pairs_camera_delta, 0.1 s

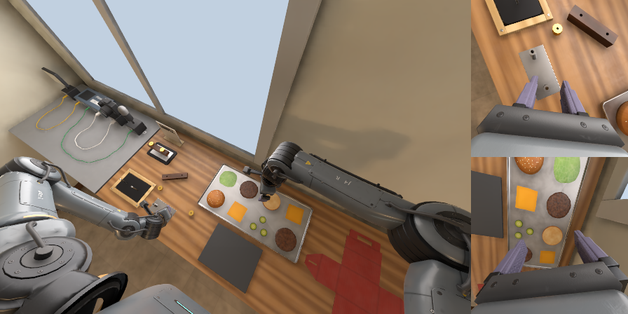R 118 132 679, -5 43 90, 14 -89 43, 94. L -367 274 798, -24 4 97, 88 -42 23, 46. Base. Camera 908, 0 -48 -88

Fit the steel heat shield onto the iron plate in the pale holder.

R: position x=+0 y=+0 z=+0 | L: position x=-1 y=+2 z=+1 rotation rx=+0.4 ry=-0.9 rz=-0.9 | base forward=+0 left=+0 turn_left=+0.0
